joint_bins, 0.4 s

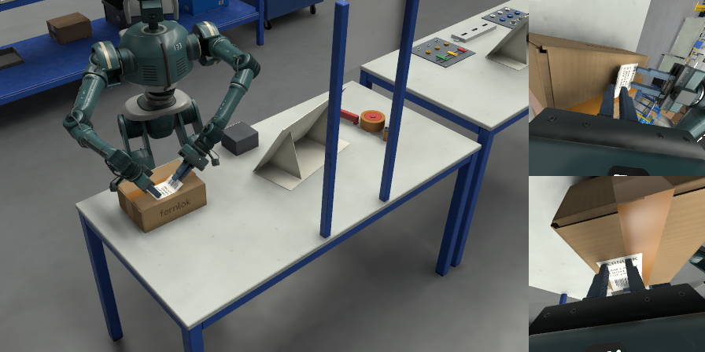R joints 70 35 -64 57 99 -88 -83, 572 -217 123, -9 50 -86, -98 -19 0, 30. L joints 97 7 -126 72 -8 19 16, 546 -123 132, 15 -78 -61, 12 -60 79, 10. Torso joints 385. Base. Camera 2263 -612 1468, -72 35 -60, 44 90 -1

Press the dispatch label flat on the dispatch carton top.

130 130 129 132 128 126 131 69 153 153 124 161 128 130 133 23 128 128 128 128
